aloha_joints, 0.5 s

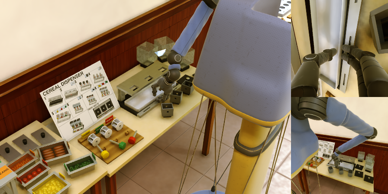R joints 67 36 -125 108 -29 -59 -36, 614 -186 45, 49 -6 -87, -87 1 -49, 13, tips 0 -19 177, 15 17 178, -15 15 178. Torso joints 944. Base. Camera -559 1402 1522, 50 -62 -60, -78 -63 1
[1.165, 0.635, -2.188, 1.885, -0.502, -1.028, -0.634, 0.08, 0.000, -0.019, 0.177, 0.015, 0.017, 0.178, -0.015, 0.015, 0.178, 0.944, 0.000, 0.000, 0.000]

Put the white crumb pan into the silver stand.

[1.173, 0.679, -2.123, 2.021, -0.683, -1.104, -0.510, 0.43, 0.000, -0.047, 0.177, 0.015, 0.046, 0.178, -0.015, 0.049, 0.178, 0.944, 0.000, 0.000, 0.000]
